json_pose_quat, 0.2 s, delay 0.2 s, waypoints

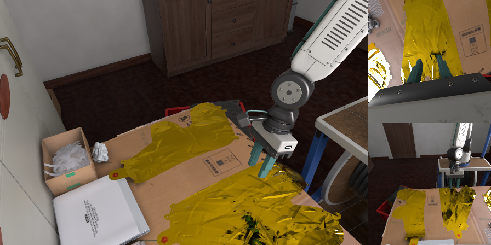R 644 -169 142, 32 4 -95, -11 -99 -8, 36. Camera 975 162 688, -29 -70 -65, -90 44 -7
{"arm": {"position": [0.644, -0.169, 0.142], "rotation": [0.030, -0.985, 0.060, -0.158], "gripper": 0.036}}

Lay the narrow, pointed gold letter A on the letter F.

{"arm": {"position": [0.643, -0.171, 0.128], "rotation": [0.003, -0.989, -0.024, -0.149]}}
